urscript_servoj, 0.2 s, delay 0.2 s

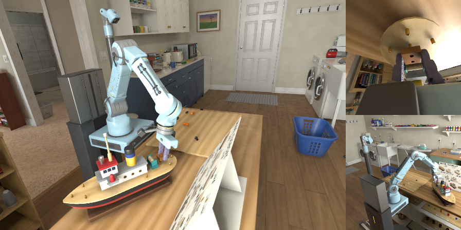R joints 29 34 5 99 -39 60 -81, 502 -270 954, -14 -21 -97, 81 -59 1, 31. Torso joints 506. Base. Camera 840 -836 1390, -40 83 -39, 91 41 -6
servoj([0.5134, 0.5958, 0.0848, 1.7262, -0.6750, 1.0546, -1.4135])
rq_move(145)
set_torso([0.506])
set_base([0.000, 0.000, 0.0000])

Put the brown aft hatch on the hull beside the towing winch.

servoj([0.5119, 0.6078, 0.0823, 1.7336, -0.6739, 1.0320, -1.3977])
rq_move(255)
set_base([0.000, 0.000, -0.0001])
